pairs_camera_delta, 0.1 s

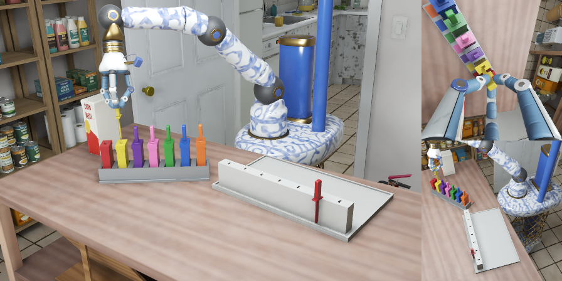R -278 -109 1339, 5 100 8, -86 9 -50, 9, tips 0 -12 147, 10 6 146, -13 7 146. Base. Camera 1611, -4 -92 -38

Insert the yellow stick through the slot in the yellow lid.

position x=+1 y=+12 z=+0 rotation rx=+0.2 ry=-0.1 rz=+0.5 grip=-9 thumb thumb_x=-1 thumb_y=+8 thumb_z=-4 index index_x=-5 index_y=-4 index_z=-3 middle middle_x=+8 middle_y=-6 middle_z=-4 | base forward=+0 left=+0 turn_left=+0.0
